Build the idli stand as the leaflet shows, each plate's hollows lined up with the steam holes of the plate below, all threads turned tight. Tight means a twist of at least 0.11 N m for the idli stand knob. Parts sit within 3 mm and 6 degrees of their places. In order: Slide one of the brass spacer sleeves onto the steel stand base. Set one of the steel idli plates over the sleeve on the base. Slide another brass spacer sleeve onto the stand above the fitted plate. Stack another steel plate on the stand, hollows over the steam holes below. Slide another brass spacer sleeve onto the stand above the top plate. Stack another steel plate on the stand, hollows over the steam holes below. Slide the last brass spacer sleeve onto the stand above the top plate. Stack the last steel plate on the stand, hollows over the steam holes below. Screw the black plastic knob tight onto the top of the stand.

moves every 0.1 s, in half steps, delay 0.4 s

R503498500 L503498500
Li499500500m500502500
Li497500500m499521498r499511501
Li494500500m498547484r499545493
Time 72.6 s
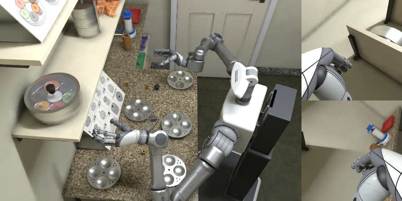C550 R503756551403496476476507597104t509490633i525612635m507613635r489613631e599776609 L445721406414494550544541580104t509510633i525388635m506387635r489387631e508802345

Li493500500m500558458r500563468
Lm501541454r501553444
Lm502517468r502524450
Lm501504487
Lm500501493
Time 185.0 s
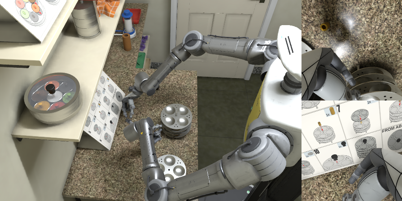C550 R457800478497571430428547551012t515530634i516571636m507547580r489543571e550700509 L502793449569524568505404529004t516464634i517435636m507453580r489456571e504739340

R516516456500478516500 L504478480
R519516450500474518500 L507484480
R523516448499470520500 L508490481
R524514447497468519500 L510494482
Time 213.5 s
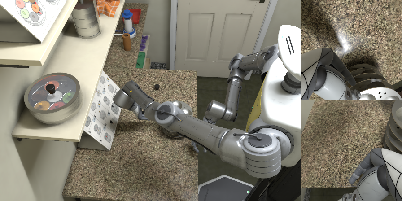C550 R554800419517572433417547530013t515530634i516572636m507547580r489544571e617747519 L498786472596527507527404496003t516464634i517435636m507453580r489457571e514712408

R540514539 L500460506502518513500t498511500i499489500
R547516550 L508466515503522515500t498511500i500489500
R548518551 L510472516504526519500t498510500i500490500
R543516545e545464527 L513480516506530521500e508472525
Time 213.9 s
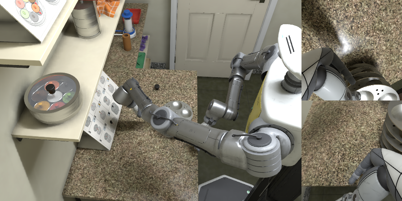C550 R556801422517572433417547530013t515530634i516572636m507547580r489544571e619746520 L497782473595529504530405496010t516468634i517431635m507453580r489457571e510713403

R537514537e536466525 L512486513506530521500e504472519
R531512529 L511490512507530519500e507474516
R526510525 L515494513509530521500e502480513
R523508522 L517496514510530522500e499486507
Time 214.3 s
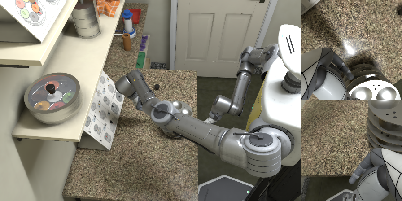C550 R566804432516572433417547530013t515530634i516572636m507547580r489544571e631740526 L497776476591541489539409488030t513481634i516418636m507453580r489457571e510708406

R520506520 L517500514510530522500e500492503
R517504514 L517502514512530520500
R514504512 L517502514511528517500
R509502508 L518502513513528516500
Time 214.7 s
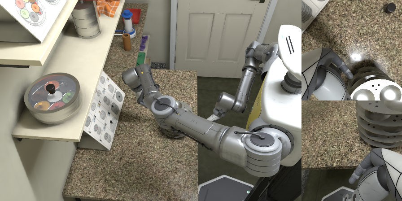C550 R571807438517572433417547530013t515530634i516572636m507547580r489544571e638735530 L498776479581553474547415475033t513483634i516416635m507453580r489457571e510704408

R509502505 L517504511514528517500
R506500502 L515504510513526516500
R504500501 L515504510511522515500
R503500500 L515504507511520512500
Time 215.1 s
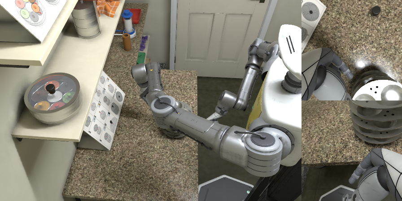C550 R575808442516572433417547530013t515530634i516572636m507547580r489544571e642732531 L501777483566566463551425459033t513483634i516416635m507453580r489457571e508702408

L512504505509516508500
hold
L503500497502502501500
hold
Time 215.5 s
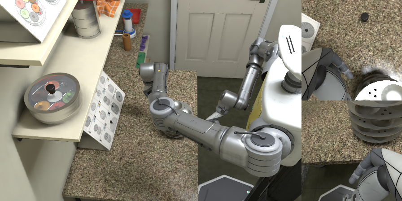C550 R576808443516572433417547530013t515530634i516572636m507547580r489544571e644731531 L503779486550576458550435443033t513483634i516416635m507453580r489457571e507703406

hold
hold
B500497502
B500491507
B500483512
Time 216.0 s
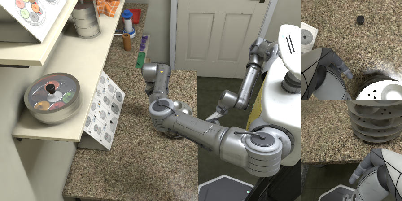C550 R576809443517572433417547530013t515530634i516572636m507547580r489544571e644730531 L504780486544579457548439437033t513483634i516416635m507453580r489457571e507704405

B500476516
R503500503 B501470521
B501464526
B501459530
B501453533
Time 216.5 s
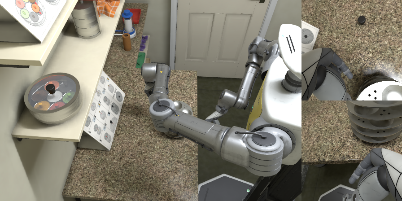C550 R576808445518572433417547529013t515530634i516572636m507547580r489544571e643730535 L504780487545579459549439437033t513483634i516416635m507453580r489457571e508704406

B502449536
B502444539
B502441542
B502438544
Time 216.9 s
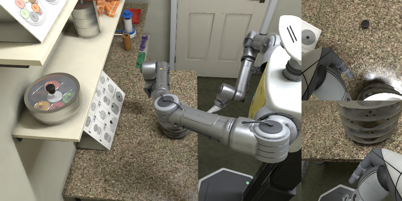C550 R578809456522572435415547523013t515530634i516572636m507547580r489544571e638730549 L503780492548579462553439441033t513483634i516416635m507453580r489457571e512704411

B502436546
B503435546
B503434547
B503434547
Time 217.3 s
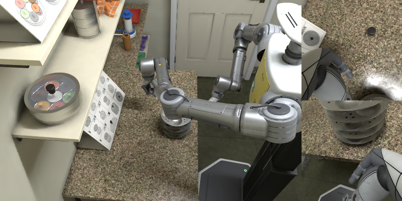C550 R579809471529572438413547513013t515530634i516572636m507547580r489544571e628730571 L500780500552579467560439448033t513483634i516416635m507453580r489457571e519704420

B502435547
B502437545
B502439543
B502442541
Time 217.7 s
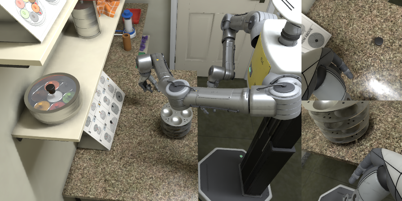C550 R578809490537572442412547501013t515530634i516572636m507547580r489544571e613730596 L496780508555579474566439456033t513483634i516416635m507453580r489457571e525704431

B502446539
B502450536
B502455532
B501460528
